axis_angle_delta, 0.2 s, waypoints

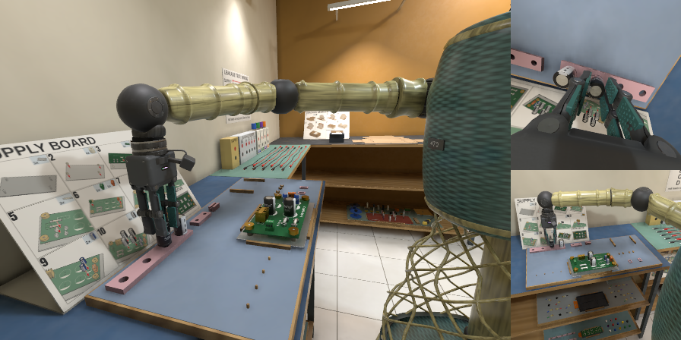R 862 203 84, 0 0 -100, 26 97 0, 27. Base. Camera 627 648 300, 7 -97 -24, -100 -6 -5

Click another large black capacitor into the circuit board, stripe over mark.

position: -1.1 -0.8 3.0; rotation: 0.00 0.00 -1.00 5.5; gripper: 0.0
base: 0.0 0.0 0.0
